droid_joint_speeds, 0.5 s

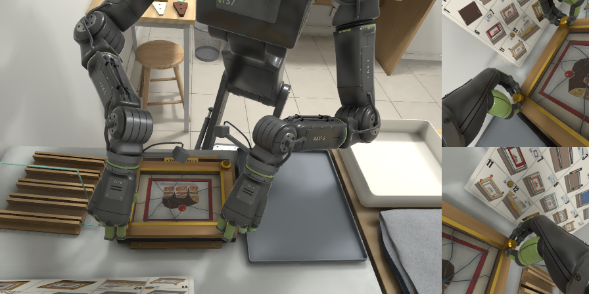R joints 62 15 -73 69 32 -64 37, 619 -50 857, 4 -16 -99, 95 30 -1, 14, tips 22 32 124, 23 65 125, 5 58 126, -10 42 56, -22 41 52. L joints 27 26 -34 104 18 -79 34, 518 159 857, 0 -1 -100, -100 6 0, 16, tips 14 -32 124, 25 -63 125, 6 -64 125, -10 -42 57, -22 -42 51. Torso joints 457. Base. Camera 828 210 1452, -63 -20 -75, -39 92 9

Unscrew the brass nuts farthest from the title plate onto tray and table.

[0.04, 0.13, -0.02, -0.03, 0.56, 0.37, -0.94, 0.82, 0.004, -0.037, 0.010, 0.002, 0.021, 0.005, -0.001, 0.023, 0.009, 0.000, 0.000, 0.000, 0.000, 0.000, 0.000, -0.01, -0.24, 0.00, -0.05, -0.50, -0.38, 0.57, 0.81, -0.006, 0.033, 0.009, 0.003, -0.019, 0.005, 0.000, -0.015, 0.004, 0.001, -0.001, -0.001, 0.000, 0.000, 0.000, 0.000, 0.000, 0.000, 0.000]
